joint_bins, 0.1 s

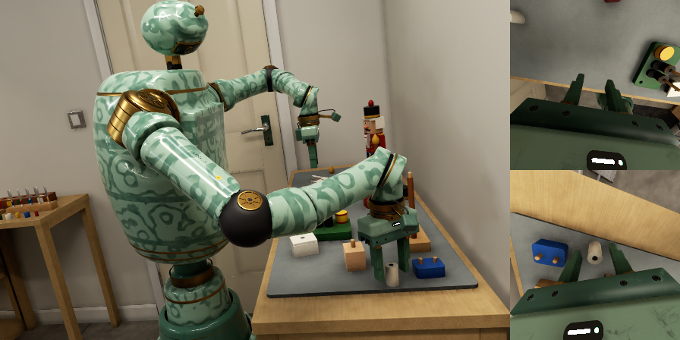R joints 57 33 -56 85 95 -116 139, 522 -223 841, 0 0 -100, -86 -50 0, 50. L joints 113 59 -115 129 116 -91 93, 376 248 969, 0 0 -100, -4 -100 0, 40. Torso joints 328. Base. Camera 425 -958 1255, -19 95 -23, 97 16 -15

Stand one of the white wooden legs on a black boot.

128 128 128 128 128 128 128 37 128 128 128 128 128 128 128 92 128 128 128 128
